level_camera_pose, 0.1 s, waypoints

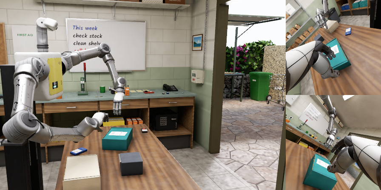R -249 430 1375, 16 69 70, 16 -72 67, 50, tips 13 17 134, 25 83 135, 7 84 135, -11 84 131. L -196 433 1713, -2 100 4, 4 -3 100, 50, tips 13 -18 134, 25 -83 135, 7 -84 135, -12 -84 131. Base. Camera 619, 0 17 98, 100 0 0
R438607594516569570516428567050t500500500i500500500m500500500r500500500 L451608678498600504504497600050t500500500i500500500m500500500r500500500 B500500500

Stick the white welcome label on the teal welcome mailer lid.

done
